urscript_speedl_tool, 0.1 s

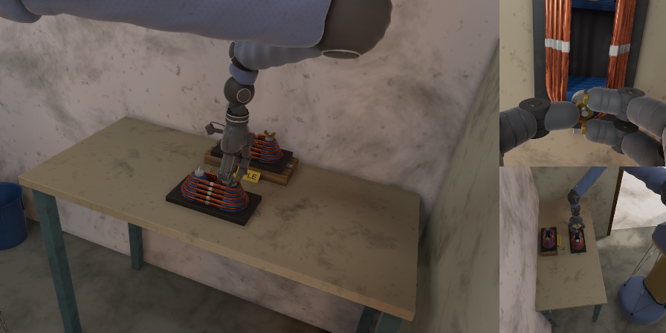R 4 609 948, 0 100 0, 36 0 93, 3, tips 0 -15 158, 15 11 160, -15 11 160. Base. Camera 702, 4 51 86, 100 -9 0

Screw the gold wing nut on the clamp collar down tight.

speedl(in_tool([0.002, -0.004, 0.010, 0.00, -0.08, 1.71]), a=5)
rq_move(255)
set_thumb([0.000, 0.000, 0.000])
set_index([0.000, 0.000, 0.000])
set_middle([0.000, 0.000, 0.000])
set_base([0.000, 0.000, 0.00])
